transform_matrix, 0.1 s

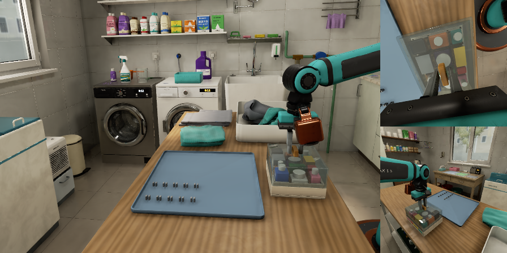R 486 204 936, 0 0 -100, -99 -13 0, 22. Base. Camera 541 1150 1293, 28 -91 -29, -96 -29 -3
matrix: 0.126 -0.992 0.001 0.486 -0.992 -0.126 0.003 0.204 -0.003 -0.001 -1.000 0.936; gripper: 0.022
base: 0.000 0.000 0.000

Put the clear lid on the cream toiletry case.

matrix: 0.126 -0.992 0.000 0.486 -0.992 -0.126 0.002 0.204 -0.002 0.000 -1.000 0.938; gripper: 0.036
